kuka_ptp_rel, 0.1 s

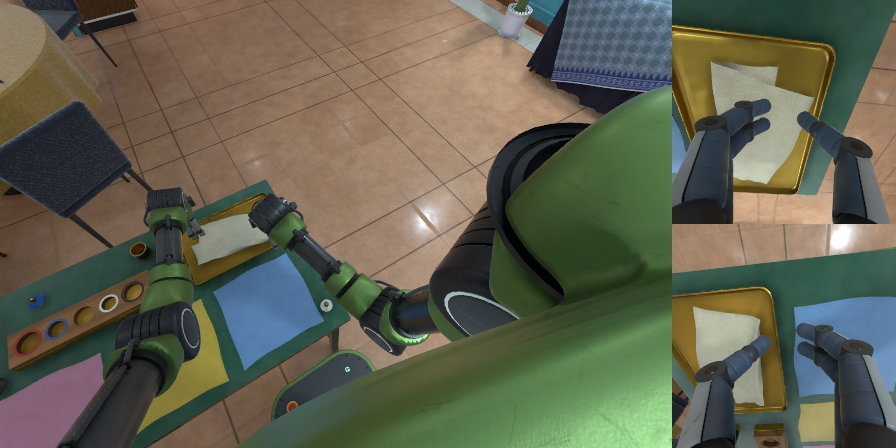R joints -17 4 99 -13 -65 -160, 542 -101 101, 0 0 -100, -100 2 0, 28, tips 0 -23 145, 12 22 147, -12 22 146. L joints -13 34 50 -11 -46 -163, 720 94 72, 0 0 -100, 100 -1 0, 29, tips 0 23 146, 12 -22 147, -12 -22 146. Torso joints 713. Base. Head -32 60. Camera 91 -36 902, 42 -27 -87, -53 -85 0

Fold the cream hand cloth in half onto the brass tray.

R: GRIP(28.4)
L: PTP_REL {A1 -0.13, A2 0.67, A3 -1.77, A4 -0.35, A5 1.04, A6 0.50}
L: GRIP(29.2)
